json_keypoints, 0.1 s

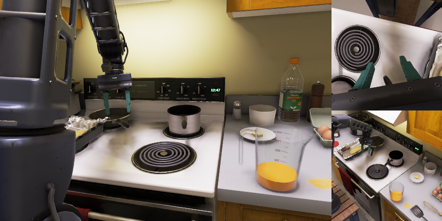R 658 32 162, -30 -15 -94, -45 89 0, 60. Camera -35 -348 394, 91 28 -30, 27 -96 -5
{"arm": {"points": [693.6, 49.9, 275.1, 675.9, -3.1, 161.7, 640.3, 68.0, 161.9]}}

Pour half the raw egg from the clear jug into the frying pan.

{"arm": {"points": [688.4, -11.5, 271.2, 670.2, -75.9, 163.9, 621.2, -13.2, 164.1]}}
